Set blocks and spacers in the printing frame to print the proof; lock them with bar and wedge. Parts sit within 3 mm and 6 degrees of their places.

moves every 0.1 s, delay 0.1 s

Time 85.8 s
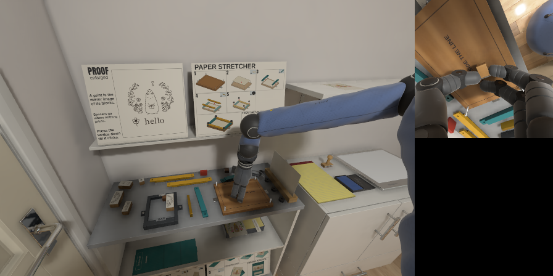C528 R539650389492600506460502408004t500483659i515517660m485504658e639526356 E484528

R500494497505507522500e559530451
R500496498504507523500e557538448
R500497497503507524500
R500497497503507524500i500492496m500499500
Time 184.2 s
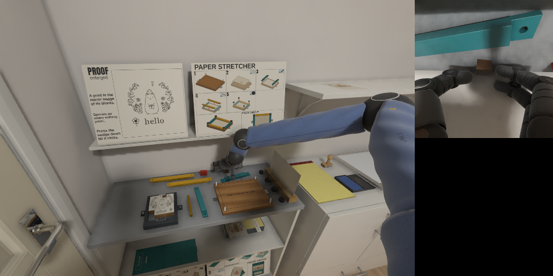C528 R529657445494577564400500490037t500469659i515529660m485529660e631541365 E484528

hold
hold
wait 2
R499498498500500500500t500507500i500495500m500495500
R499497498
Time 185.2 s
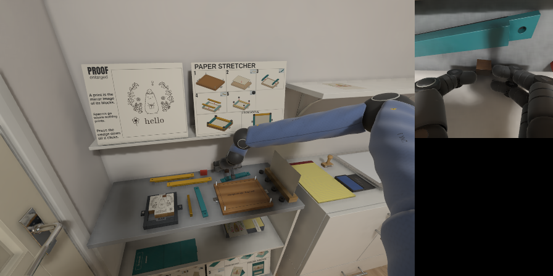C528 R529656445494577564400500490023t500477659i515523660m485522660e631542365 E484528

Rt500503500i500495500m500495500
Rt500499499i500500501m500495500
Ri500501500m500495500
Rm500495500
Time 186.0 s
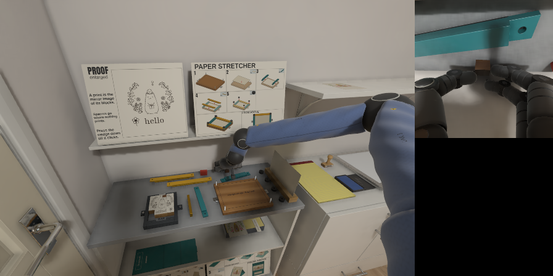C528 R529656445494577564400500490017t500476658i515521660m485510660e631542365 E484528

Rt500505499i500496499m500499499
Rt500507500i500495500m500498500
Rt500501500i500500501m500500501
Rt500502499i500499499m500499499
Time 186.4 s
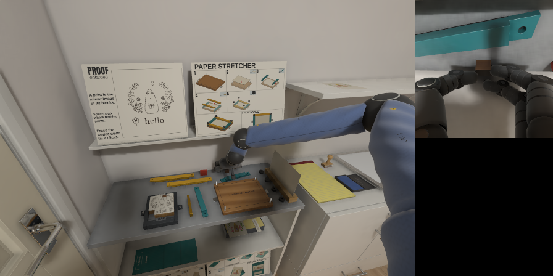C528 R529656445494577564400500490012t500479659i515520661m485508660e631542365 E484528

R500497499t500504497i500496497m500498498
R500494499t500506497i500495497m500497498
R499490498i500496498
R499487496t500506497i500494498m500497499
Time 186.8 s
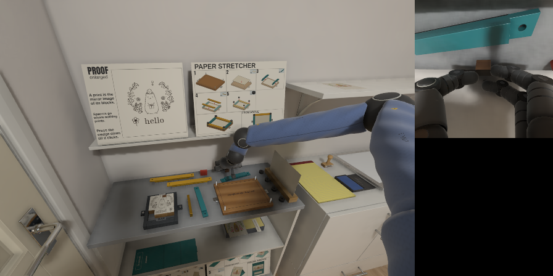C528 R529655445494577564400500490011t500479659i515520660m485506658e631541364 E484528

R499481493
R498475488t500506497
R488474479i500493498m500499500e496486500
R471479467e480485510
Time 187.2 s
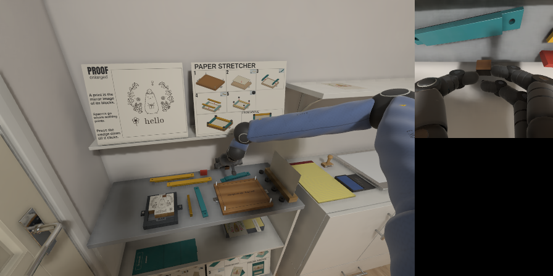C528 R529647441493577564400500490010t500480659i515520660m485504658e633538363 E484528

R458486460e463484519
R452493459e453485523
R450496459e446487524
R450497459499501500500e442487523
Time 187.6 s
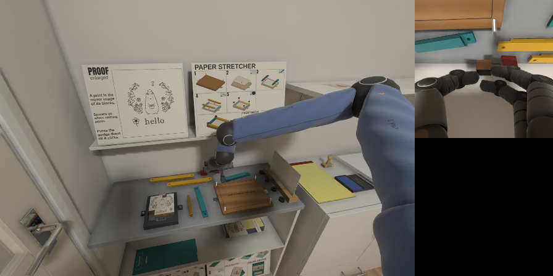C528 R512642425493576564401500490009t500480659i515520660m485504658e619531369 E484528

R450497458e435488522
R450497458e432488519
R450497459e429487515
R450497459e428490512
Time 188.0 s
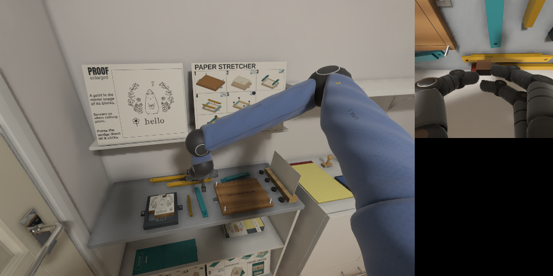C528 R492641408493577564400499491009t500480659i515520660m485504658e592525378 E484528

R451497459e427492508
R451498458e424492503
R452497459e426491498
R453496460500501500500e427487493
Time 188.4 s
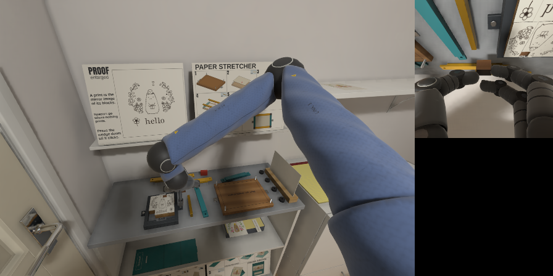C528 R471641390494577564400499491009t500480659i515520660m485504658e560520381 E484528

R453498460e426484487
R453499460e427484482
R457503464e433483478
R465508472499500500500e442479474
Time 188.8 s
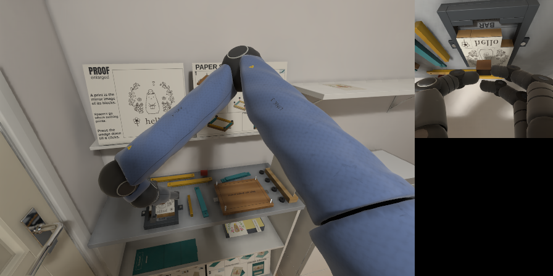C528 R452640374494577564400499492009t500480659i515520660m485504658e526512375 E484528

R477513482e454479474
R489514491e470483480
R496510498e485490488
R499504500e498496497
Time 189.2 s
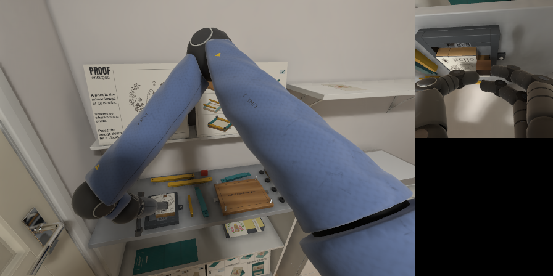C528 R444646368495577564400500492009t500480659i515520660m485504658e505504364 E484528

hold
hold
hold
hold
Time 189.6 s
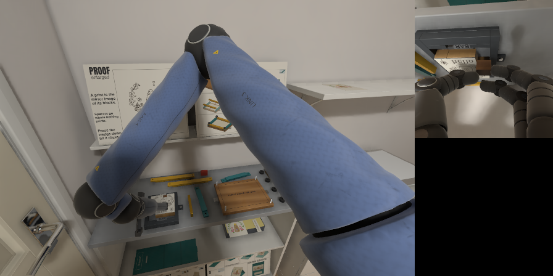C528 R444647368494577563400499492009t500480659i515520660m485504658e503502362 E484528

R500500499501501499500e493499496
R500501499502502499500e485495490
R499502499e484494488
R500503499e489494491
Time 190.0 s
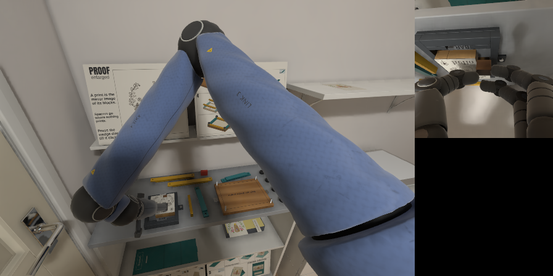C528 R444647368496576565400500494009t500480659i515520660m485504658e500501360 E484528

R500503499e494498495
R500503499e498504500
R500502499
R500501500
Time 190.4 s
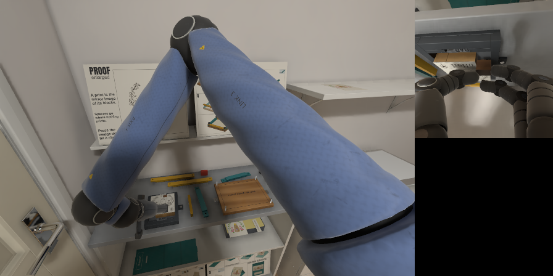C528 R444649368496576565400500494009t500480659i515520660m485504658e496499357 E484528

R500500500
R500500499
R501501499
R500503499
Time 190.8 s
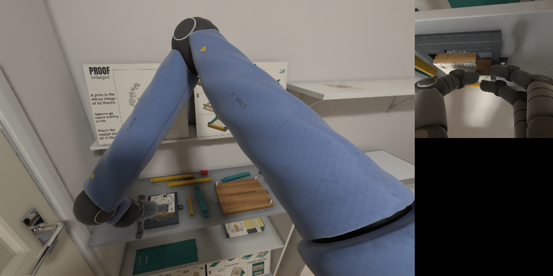C528 R444650369496576565400500494009t500480659i515520660m485504658e497499358 E484528

R499503499
R499502499
hold
hold
